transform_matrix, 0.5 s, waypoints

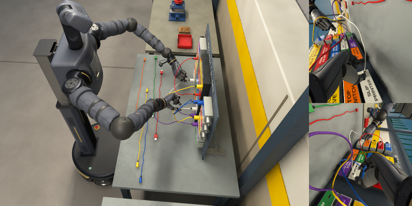R 585 -124 177, 82 -7 -57, 9 100 0, 14, tips 14 26 124, 15 67 126, 6 43 74, -10 40 66, -21 39 60. L 662 195 85, 81 -11 -58, 15 99 1, 13, tips 15 -27 124, 15 -67 125, 6 -44 74, -10 -40 66, -22 -39 60. Base. Camera 435 -960 1260, 0 62 -78, 100 -1 0
right matrix: -0.571 0.087 0.816 0.585 0.049 0.996 -0.071 -0.124 -0.819 0.000 -0.574 0.177; gripper: 0.014; thumb: 0.014 0.026 0.124; index: 0.015 0.067 0.126; middle: 0.006 0.043 0.074; ring: -0.010 0.040 0.066; little: -0.021 0.039 0.060
left matrix: -0.569 0.146 0.809 0.662 0.092 0.989 -0.113 0.195 -0.817 0.010 -0.576 0.085; gripper: 0.013; thumb: 0.015 -0.027 0.124; index: 0.015 -0.067 0.125; middle: 0.006 -0.044 0.074; ring: -0.010 -0.040 0.066; little: -0.022 -0.039 0.060
base: 0.000 0.000 0.000

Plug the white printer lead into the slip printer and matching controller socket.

right matrix: -0.569 0.086 0.818 0.579 0.048 0.996 -0.072 -0.126 -0.821 -0.002 -0.571 0.180; thumb: 0.015 0.026 0.124; index: 0.015 0.066 0.125; middle: 0.006 0.043 0.073
left matrix: -0.569 0.145 0.809 0.662 0.092 0.989 -0.113 0.195 -0.817 0.010 -0.576 0.086; index: 0.015 -0.066 0.125; middle: 0.007 -0.044 0.074; little: -0.021 -0.039 0.059
base: 0.000 0.000 0.001
